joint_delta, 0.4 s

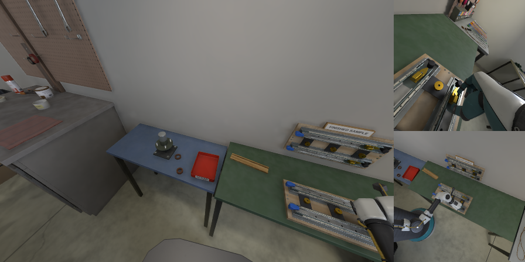R joints 7 47 74 10 -86 91, 346 -667 58, 0 0 -100, -18 -98 0, 16, tips 15 25 124, 15 68 125, 6 44 74, -10 40 66, -22 39 59. Torso joints 445. Base. Camera 74 11 698, 75 16 -64, 20 -98 0

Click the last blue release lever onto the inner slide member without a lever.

R505487483486513498499t500500500i499500500m500500500r500500500l500500499 B500500500
